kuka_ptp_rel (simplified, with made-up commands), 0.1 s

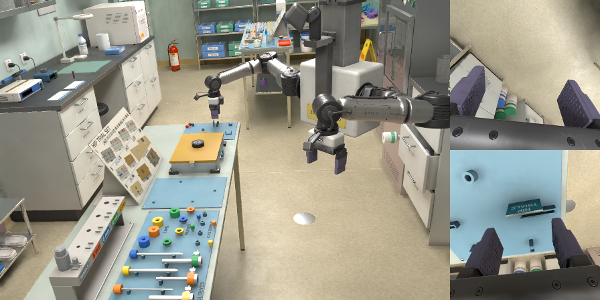R joints 85 122 -96 106 90 -79 28, 164 -687 72, 0 0 -100, -69 -72 0, 64. L joints 116 57 -104 95 105 -97 37, 525 358 264, 0 0 -100, 0 -100 0, 94. Torso joints 291. Base. Camera 1450 1110 864, -54 -73 -42, -78 62 -8

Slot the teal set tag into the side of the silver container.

; hold
